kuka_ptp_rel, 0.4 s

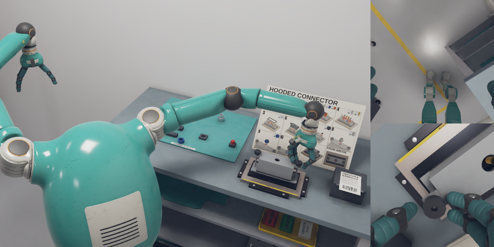R joints 128 118 79 49 74 92 32, -207 -745 121, 0 1 -100, 100 9 0, 34, tips 0 -26 145, 12 25 147, -12 25 147. L joints 129 45 -75 64 -72 108 -40, 552 98 273, 0 0 -100, 0 -100 0, 126, tips 0 75 145, 12 -74 147, -12 -74 147. Torso joints 435. Base. Camera -999 208 1031, 73 -40 -55, -46 -89 4

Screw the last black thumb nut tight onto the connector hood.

R: PTP_REL {A1 -0.84, A2 0.21, A3 1.15, A4 -0.84, A5 -0.23, A6 0.19, A7 -47.08}
R: GRIP(34.6)
L: PTP_REL {A1 0.00, A2 -0.03, A3 -0.01, A4 -0.05, A5 -0.01, A6 0.00, A7 -0.03}
